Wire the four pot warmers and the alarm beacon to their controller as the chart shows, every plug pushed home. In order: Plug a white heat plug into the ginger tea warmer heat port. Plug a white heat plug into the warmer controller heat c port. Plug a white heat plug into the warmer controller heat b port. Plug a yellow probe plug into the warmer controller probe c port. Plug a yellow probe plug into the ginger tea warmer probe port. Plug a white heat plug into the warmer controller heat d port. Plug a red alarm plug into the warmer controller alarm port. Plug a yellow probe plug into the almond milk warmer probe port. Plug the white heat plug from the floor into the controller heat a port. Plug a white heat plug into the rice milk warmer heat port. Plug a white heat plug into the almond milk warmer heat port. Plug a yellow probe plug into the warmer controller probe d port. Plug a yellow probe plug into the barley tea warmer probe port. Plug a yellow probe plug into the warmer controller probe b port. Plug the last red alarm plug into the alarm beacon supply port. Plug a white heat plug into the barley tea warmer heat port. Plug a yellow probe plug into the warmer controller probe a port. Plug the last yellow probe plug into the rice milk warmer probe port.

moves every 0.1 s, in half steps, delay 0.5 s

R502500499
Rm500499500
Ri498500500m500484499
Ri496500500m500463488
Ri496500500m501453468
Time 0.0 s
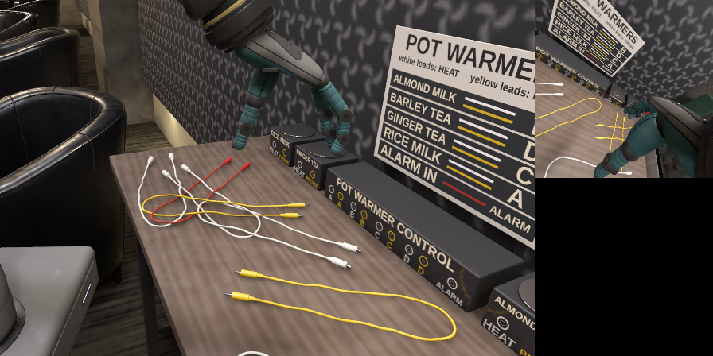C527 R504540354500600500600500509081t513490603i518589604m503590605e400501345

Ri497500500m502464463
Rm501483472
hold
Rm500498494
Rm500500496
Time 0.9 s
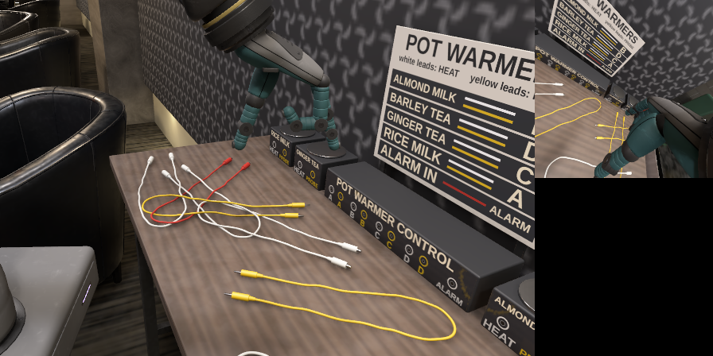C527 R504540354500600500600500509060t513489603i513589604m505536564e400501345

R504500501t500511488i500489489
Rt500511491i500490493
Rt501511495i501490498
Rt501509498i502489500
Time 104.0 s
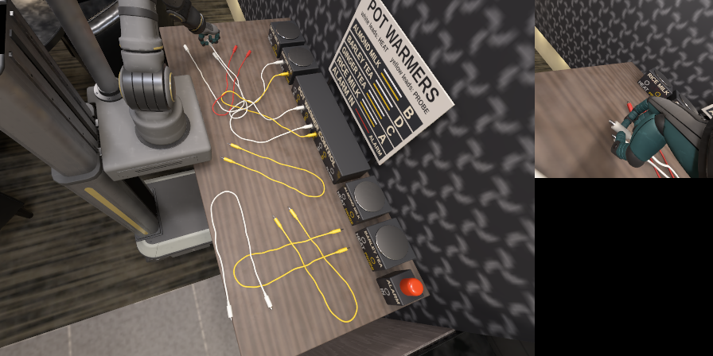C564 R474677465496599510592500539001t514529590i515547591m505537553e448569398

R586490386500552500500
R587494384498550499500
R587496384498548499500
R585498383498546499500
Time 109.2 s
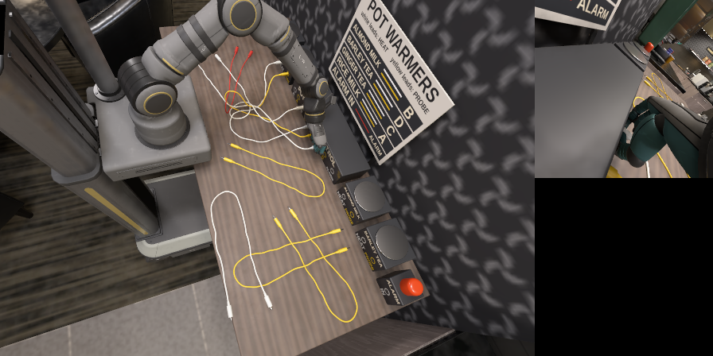C564 R572683367509600502527500404001t513529590i515547592m505537553e498587387

R504500506
R501500504t504511495i503487492
R499500504t501504499i501495498
Rt499499500i500501500
Rt499499500
Rt500498499i500501499
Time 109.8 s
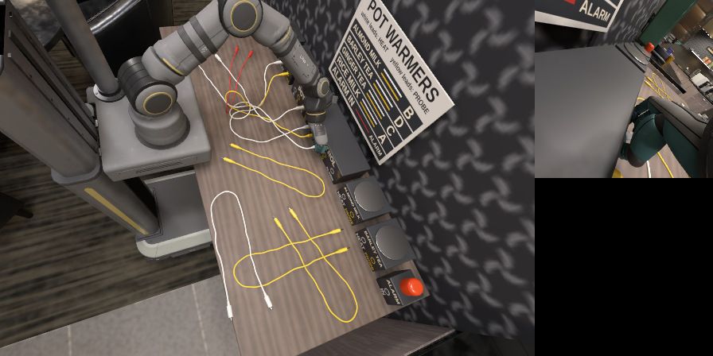C564 R572684367509600502527500404000t513529590i515547592m505537553e498587387

Rt500497500i500501499
Rt500495500i499505499m500500501
R502500501t500496501i499505499m500499505
Rt501498500m500500505
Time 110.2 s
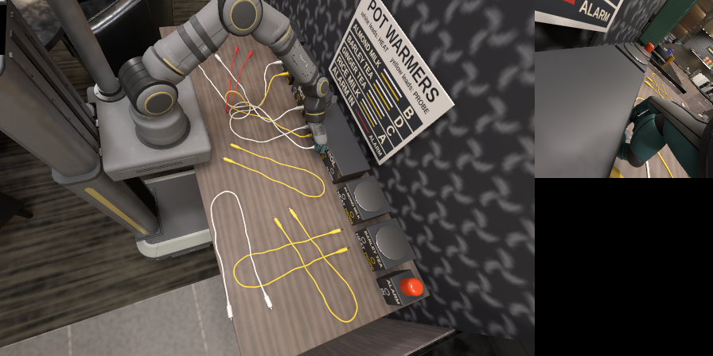C564 R572683367509600503527500404003t513528590i515550593m505537553e498586387

Rt501500501i500501500m500500505
R499498497m500500505
R499486497i500499500
R497470497t501499500i500501500m500500503
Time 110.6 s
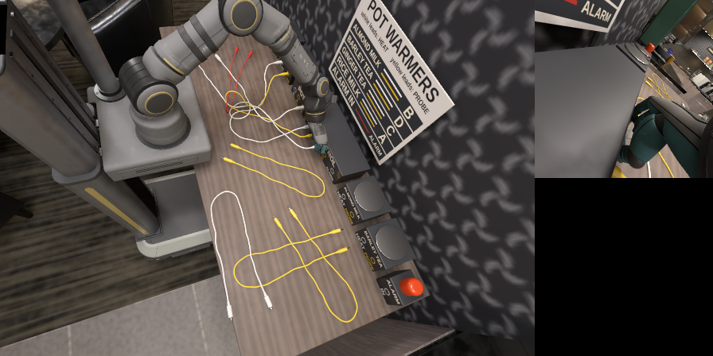C564 R572684368509600503528500404009t513524590i514555591m505537555e498586387

R491454497i500501500
R480450495
R466456507500494500500t500499500
R451466525500488500500
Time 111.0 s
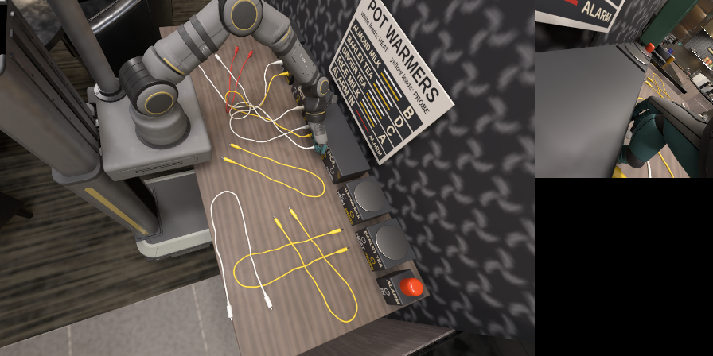C564 R572683367509600503527500404009t514524591i514555592m505537561e498586387

R433474559500480500500
R420478591500478500500
R416484615499476502500
R417488624499476502500
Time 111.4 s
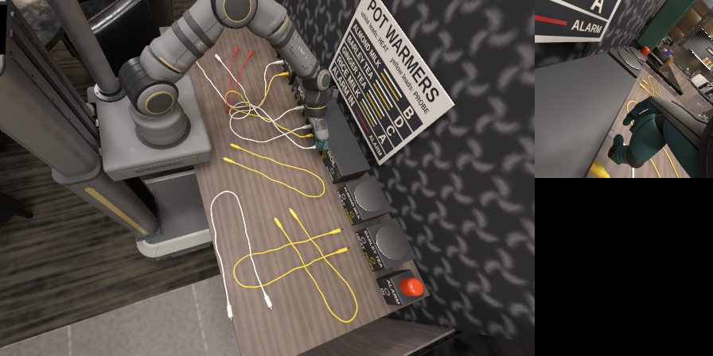C564 R569675367510600503528500404011t515523591i514556592m505537562e493579386

R422492627499478502500
R423496630500478500500
R425498631500478500500
R427500631500478500500e472504526
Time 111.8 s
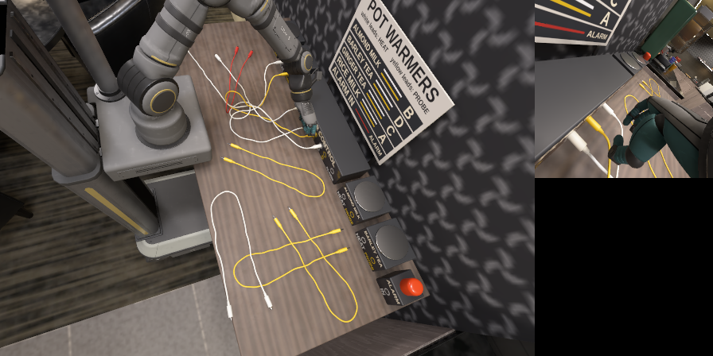C564 R555670382510599504541500409011t515523591i514556592m505537562e481571388

R430502630499480502500
R431504631501480503500
R431506633502478501500
R431508633502478501500
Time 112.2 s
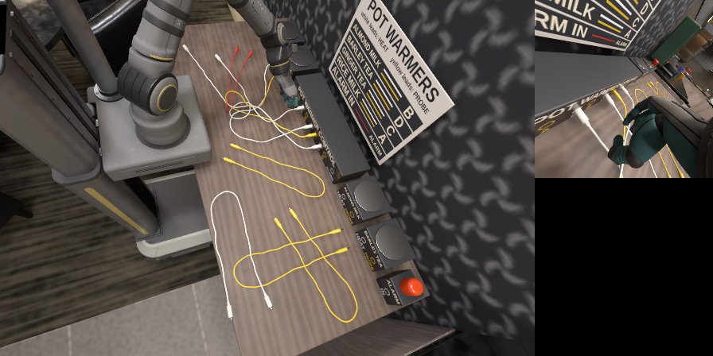C564 R538669409509599505556499417011t515523591i514556592m505537562e472570393

R433510633502478501500
R435514632502478501500
R437520626500476500500
R444528614500476500500
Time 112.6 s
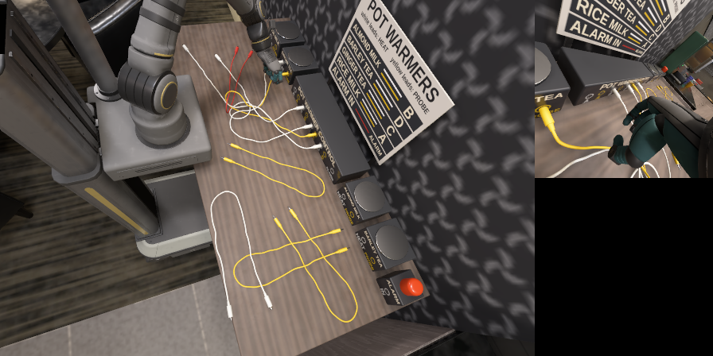C564 R527670431508600506565499424011t515523591i514556592m505537562e467573399

R459530583502478501500
R477528549502484501500
R490518522502490501500
hold
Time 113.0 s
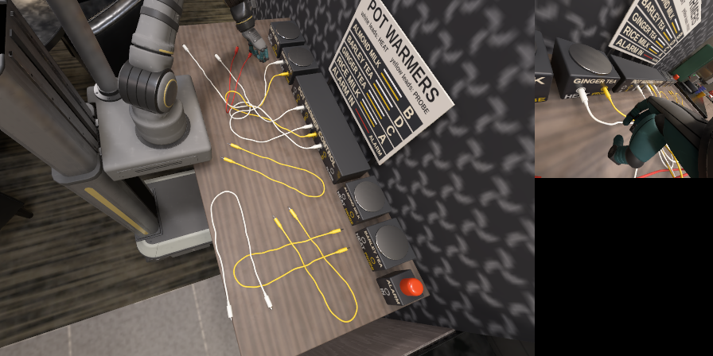C564 R514673456507600507575499434011t515523591i514556592m505537562e464581409

hold
hold
R507510509503488499500
R512524521503476499500
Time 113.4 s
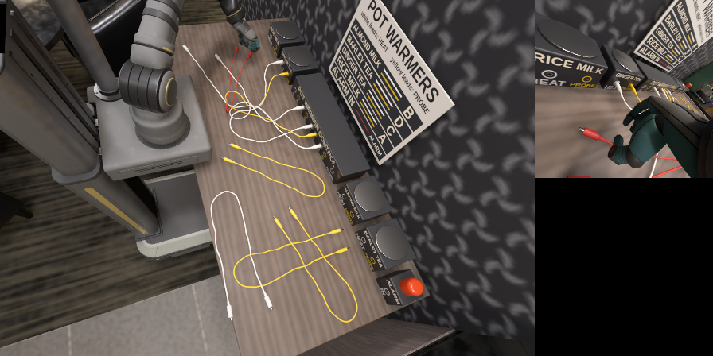C564 R508678468506600508582500443011t515523591i514556592m505537562e462589415

R514540526502464501500
R514546522500462500500
R509542511500472500500
R503534503
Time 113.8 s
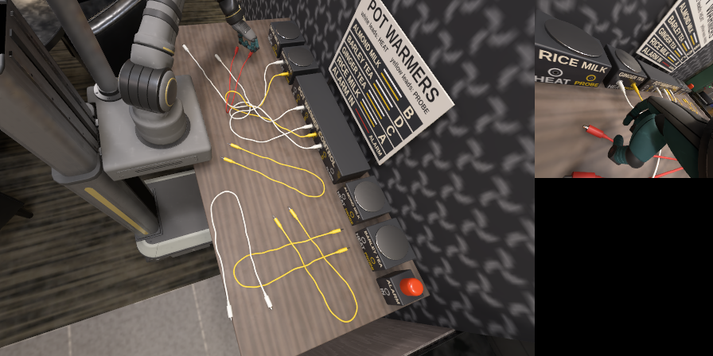C564 R508678469506599508583500445011t515523591i514556592m505537562e462589415

R500524500
R501516498502500501500
R503506499
hold
